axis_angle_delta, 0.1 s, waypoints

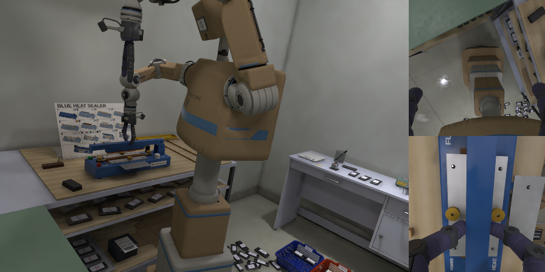R 248 -445 157, -3 3 -100, -38 93 4, 21, tips 0 -18 145, 0 20 146. L 341 59 526, 0 0 -100, 0 -100 0, 126, tips 0 75 146, 0 -74 147. Base. Camera 448 938 600, -39 -89 -25, -92 36 15

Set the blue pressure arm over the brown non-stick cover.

right position: 0.0 -0.1 -0.5; rotation: 0.21 0.82 0.53 0.1; gripper: 0.7; thumb: 0.0 2.5 -1.3; index: 0.0 -3.7 -2.0
left position: -0.1 -0.1 0.0; rotation: -0.88 -0.47 0.08 0.1
base: 0.0 0.0 0.0
